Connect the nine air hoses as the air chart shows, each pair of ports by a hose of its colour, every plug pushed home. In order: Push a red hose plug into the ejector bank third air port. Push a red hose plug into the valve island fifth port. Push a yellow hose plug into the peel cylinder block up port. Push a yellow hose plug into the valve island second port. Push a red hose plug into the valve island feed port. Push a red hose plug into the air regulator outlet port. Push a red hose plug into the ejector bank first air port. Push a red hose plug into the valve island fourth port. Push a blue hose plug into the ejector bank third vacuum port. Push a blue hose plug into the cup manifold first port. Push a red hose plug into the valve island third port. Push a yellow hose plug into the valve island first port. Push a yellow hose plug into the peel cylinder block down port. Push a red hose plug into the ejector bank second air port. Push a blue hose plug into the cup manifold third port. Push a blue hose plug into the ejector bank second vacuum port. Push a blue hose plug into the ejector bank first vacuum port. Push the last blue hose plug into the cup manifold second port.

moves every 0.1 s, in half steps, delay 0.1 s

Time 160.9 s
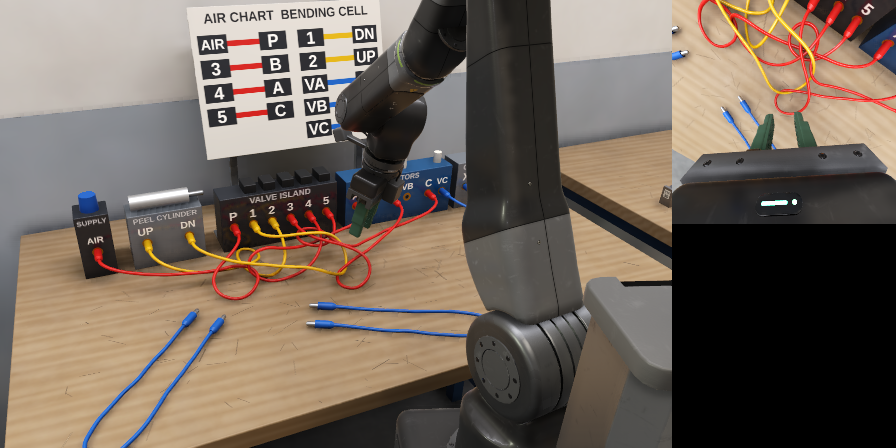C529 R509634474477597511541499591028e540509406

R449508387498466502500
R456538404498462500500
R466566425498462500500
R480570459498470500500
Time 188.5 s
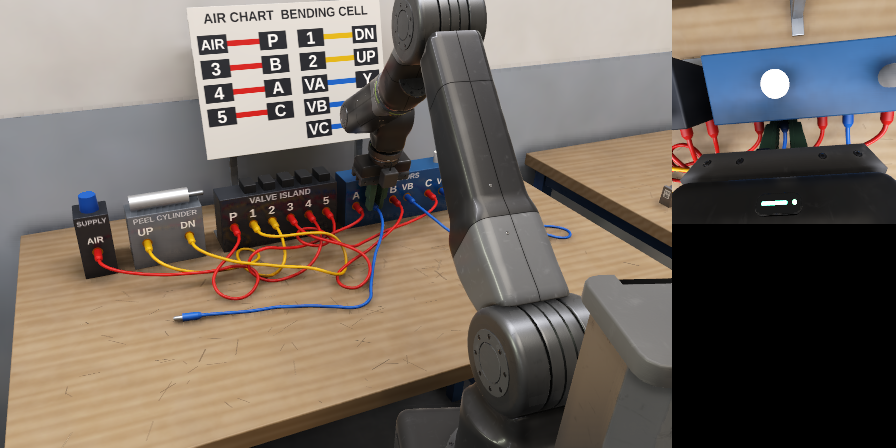C529 R524650539490597523592500539028e535538451

hold
R502500500
R503486495
R504460489500498500500
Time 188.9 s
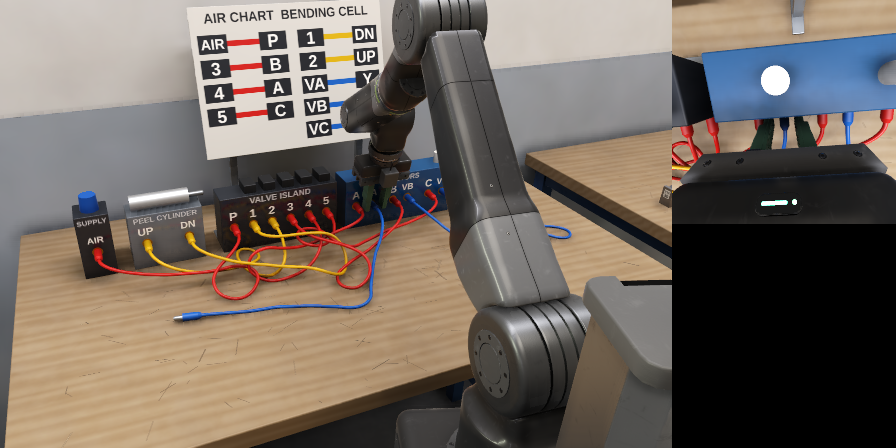C529 R524648539490597522592500539028e535538451

R503434471500488500500
R497420448500476500500
R471430428500466500500
R434462414500462500500
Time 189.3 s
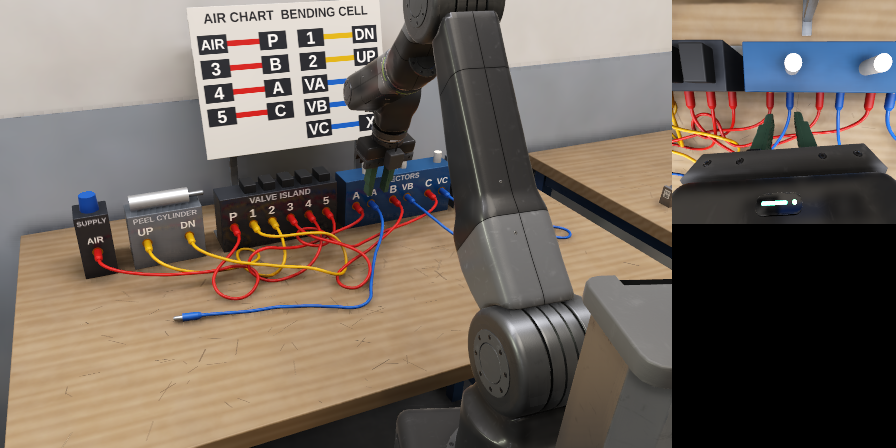C529 R522634529487597521585500553028e537527439

R411488410500462500500
R403498412500462500500
R403502412500462500500
R403502412500462500500
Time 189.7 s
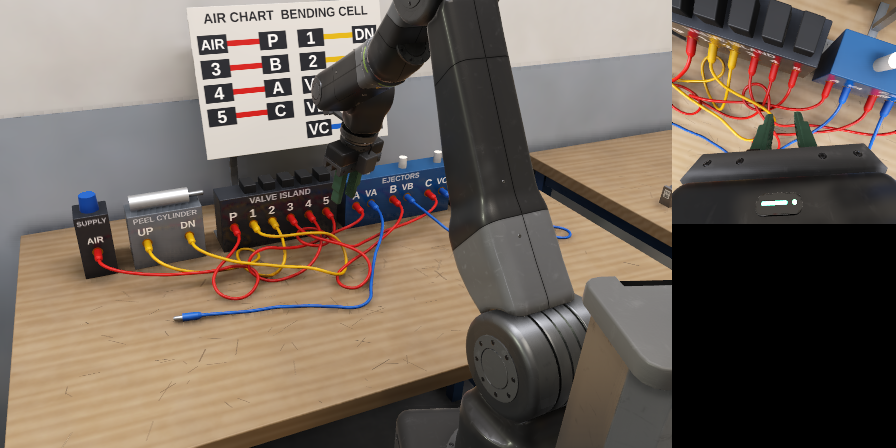C529 R501633510482597517566499575028e531521428

R404500410498464500500
R404498410498464502500
R405500412498462502500
R405500412500462502500
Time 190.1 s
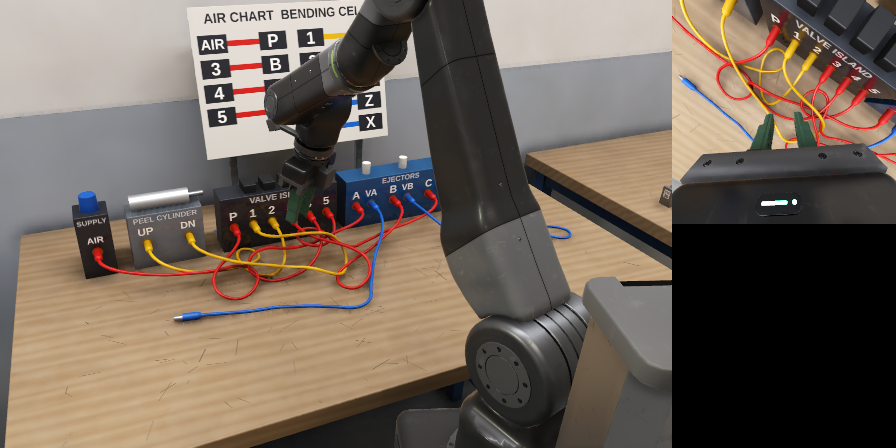C529 R479634490478597511542500591028e524519419

R405500412500464502500
R406500409500464500500
R407500411498462500500
R405502412498462502500
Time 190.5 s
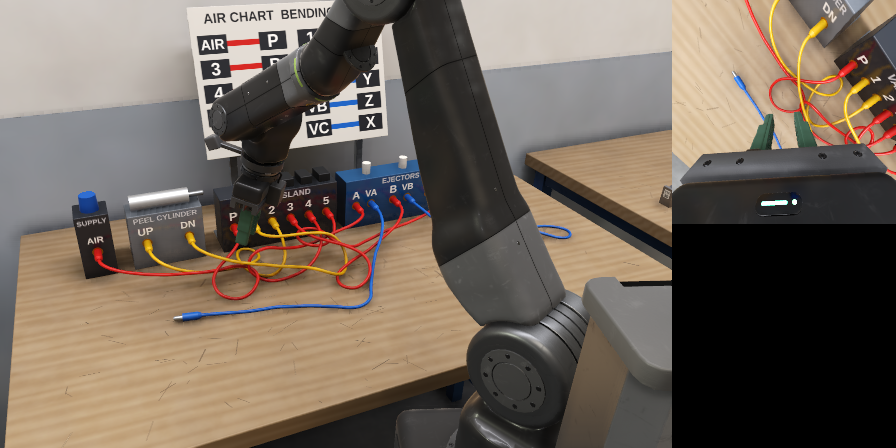C529 R458634471476597504515500599028e516519411

R414520420498460502500
R428550430500458502500
R453570452500462502500
R480566477498472500500
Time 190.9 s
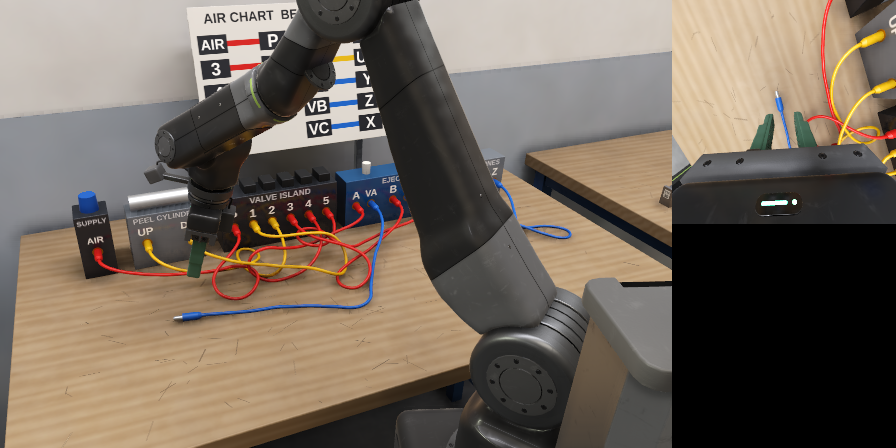C529 R441646455475597496482500598028e505524409

R499544494498484500500
R502518502
R502502500
hold
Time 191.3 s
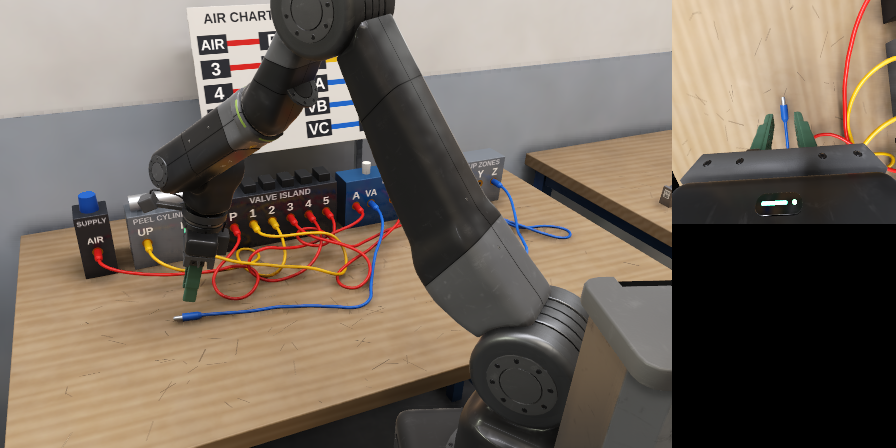C529 R441650455475597494478500597028e501527411

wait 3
R504498499
hold
hold
R502498500
hold
R502502500
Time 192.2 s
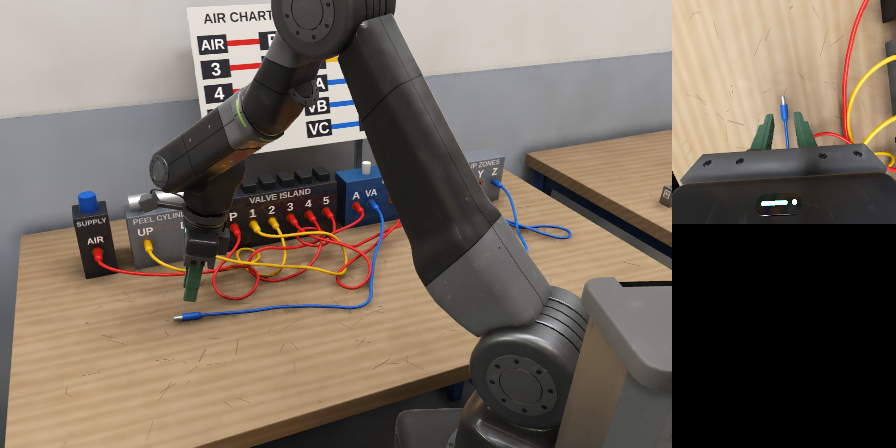C529 R441650456475597494478500598028e501527411

R502524500500498502500
R502546498
R500556498500498500500
R500550498500498500472
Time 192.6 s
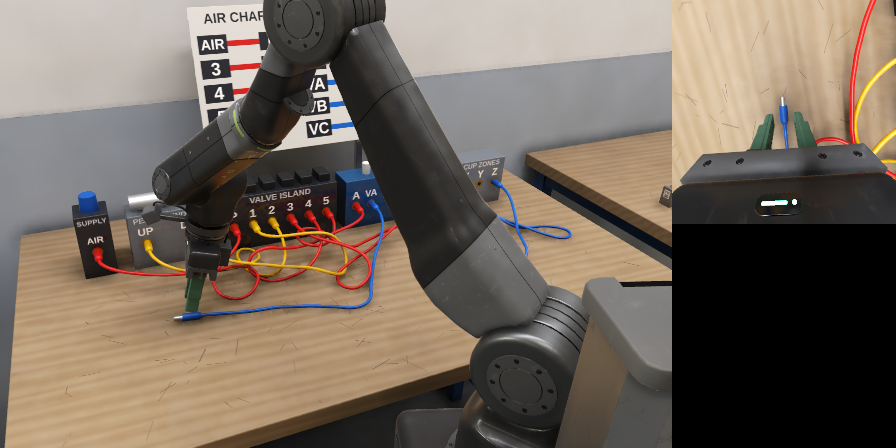C529 R441658456475597494476500597028e497531414

R502530498
hold
hold
hold
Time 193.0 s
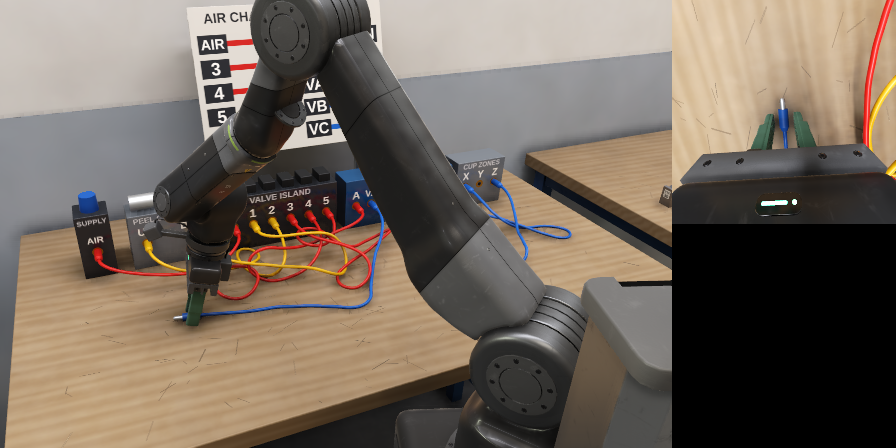C529 R441662455475597494476500597012e495533415

hold
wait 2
R502492500
R502470500
R504446499500504500500
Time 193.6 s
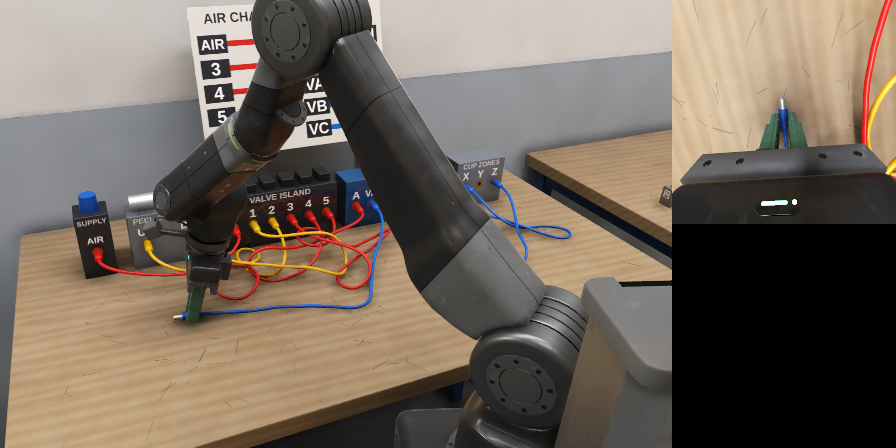C529 R441658456475597494476500597012e497532415

R511416504500514500500
R525400514500522500500
R559424536500526500500
R592462557500528500500
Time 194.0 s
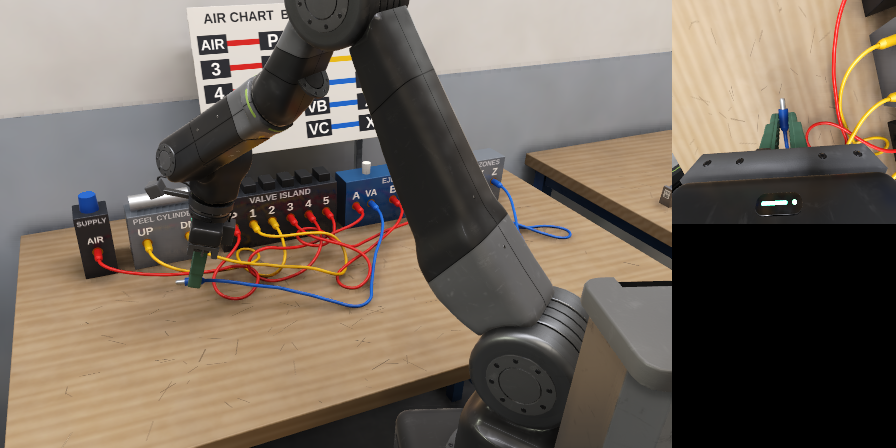C529 R448642459474597498490500600012e508522410

R606486568500528500500
R610496570500526500500
R612500567500524500500
R612500567502524500500
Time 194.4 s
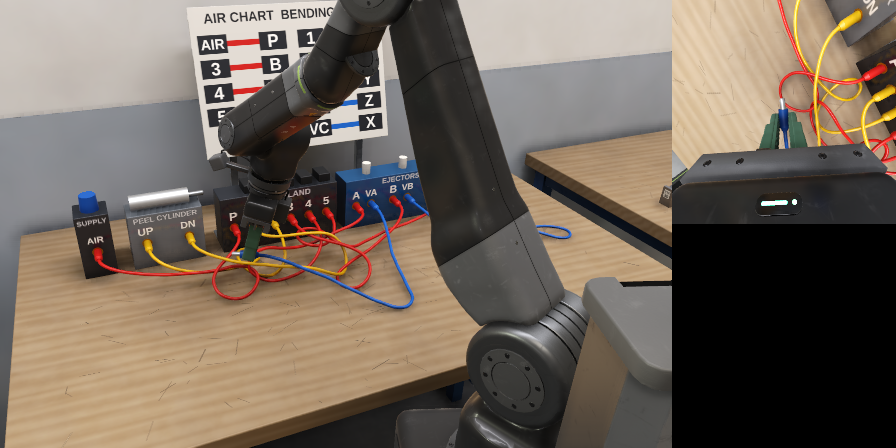C529 R474640476473596503513500599012e520519415

R610500568502526498500
R610500570500526498500
R612500569500524498500
R612498567502524500500
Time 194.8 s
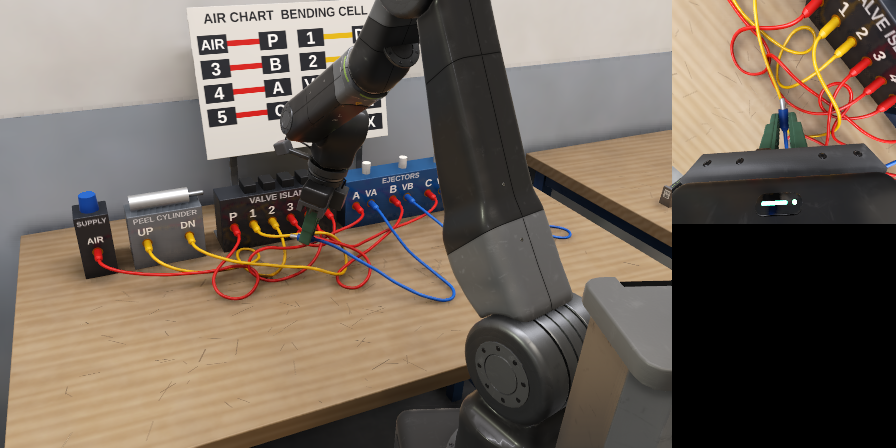C529 R495640490475597507529501596012e530518422

R610498568502526500500
R610498568500526498500
R612498567500526498500
R610498568502526500500
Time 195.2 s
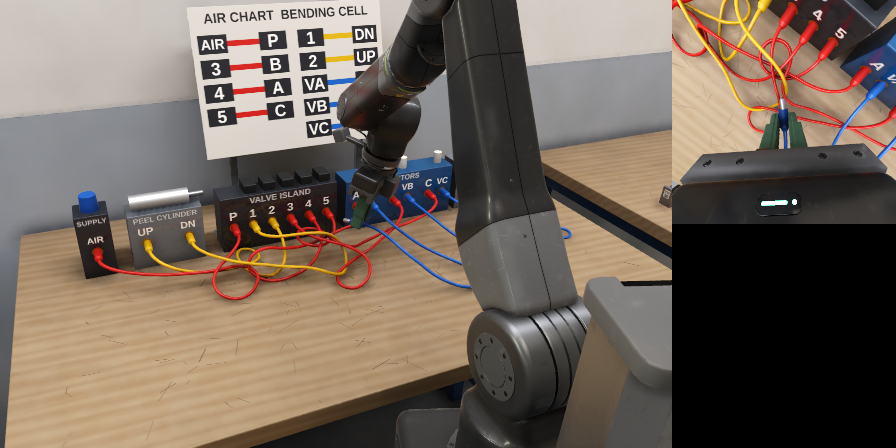C529 R520640505477597512547500588012e540520430

R609500566502524500500
R609498566502524500500
R610498568500526498500
R610498568500526498500
